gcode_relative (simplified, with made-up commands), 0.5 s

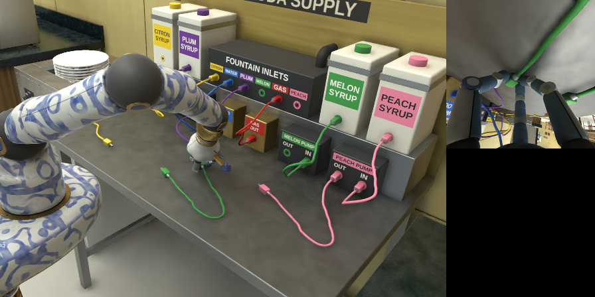R 497 -102 17, 25 45 -86, -85 52 3, 14, tips 0 -31 146, 6 3 147, -7 3 148. Base. Camera -230 -817 648, 66 57 -49, 67 -74 4

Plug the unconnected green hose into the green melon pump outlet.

G91 G1 X-3.4 Y-30.9 Z28.3 A0.4 B-0.1 C-10.0 S18.5
M100 (thumb) 0.0 20.5 -9.2
M100 (index) -24.1 -14.1 -20.8
M100 (middle) 25.6 -14.5 -20.3
